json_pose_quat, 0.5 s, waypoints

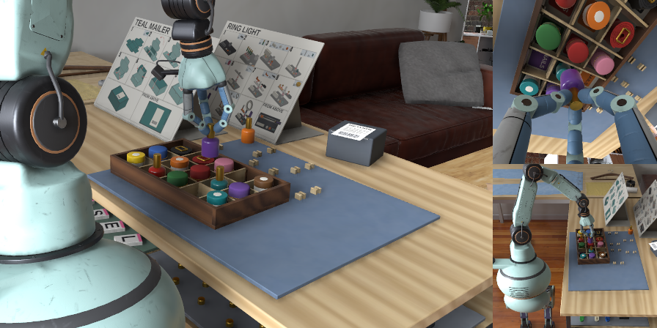R 103 -416 162, -5 -21 -98, 6 -98 21, 10, tips 0 -12 145, 12 6 145, -11 7 145. Base. Camera -789 271 518, 70 -62 -36, -64 -76 6
{"arm": {"position": [0.103, -0.416, 0.162], "rotation": [0.106, 0.994, 0.026, -0.027], "gripper": 0.010, "thumb": [0.000, -0.012, 0.145], "index": [0.012, 0.006, 0.145], "middle": [-0.011, 0.007, 0.145]}, "base": [0.000, 0.000, 0.000]}

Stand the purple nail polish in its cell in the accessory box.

{"arm": {"position": [0.072, -0.365, 0.125], "rotation": [0.099, 0.994, -0.036, -0.039], "gripper": 0.000, "thumb": [0.000, 0.005, 0.135], "index": [-0.010, -0.007, 0.130], "middle": [0.010, -0.006, 0.130]}}
